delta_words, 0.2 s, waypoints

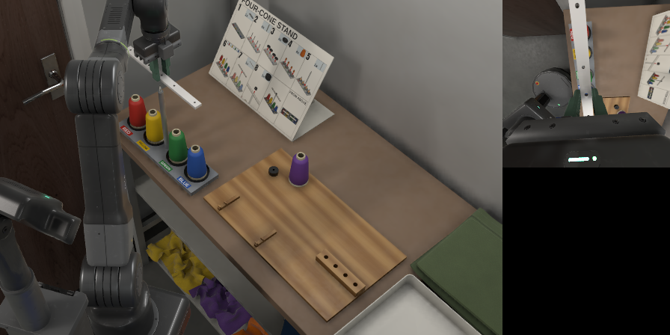R -216 1160 1306, 0 100 0, 74 0 68, 20. Base. Camera 1469, 1 76 65, 100 -1 0

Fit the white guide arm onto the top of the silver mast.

R left 9 down 18 away 9 tipaway 0 close 6 B500500500
